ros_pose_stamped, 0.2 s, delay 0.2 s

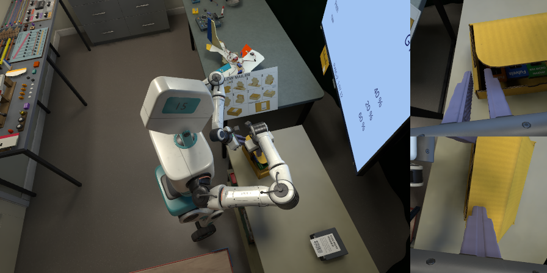R 405 -107 200, 14 0 -99, 99 -4 14, 0. L 407 27 119, 68 -3 -73, -4 -100 0, 20. Base. Camera -8 -513 1303, 16 49 -86, 91 -41 -7
right_pose: {position: {x: 0.4045, y: -0.1074, z: 0.2001}, orientation: {x: 0.719, y: 0.691, z: 0.048, w: 0.049}}
right_gripper: {position: 0.0000}
left_pose: {position: {x: 0.4075, y: 0.0272, z: 0.1186}, orientation: {x: 0.931, y: -0.017, z: 0.365, w: 0.007}}
left_gripper: {position: 0.0201}
base: {forward: 0.0000, left: 0.0000, turn_left: 0.000}

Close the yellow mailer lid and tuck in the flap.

right_pose: {position: {x: 0.3985, y: -0.1079, z: 0.1864}, orientation: {x: 0.720, y: 0.691, z: 0.048, w: 0.050}}
left_pose: {position: {x: 0.4034, y: 0.0715, z: 0.1216}, orientation: {x: 0.969, y: -0.020, z: 0.248, w: 0.003}}
base: {forward: 0.0000, left: -0.0001, turn_left: 0.000}
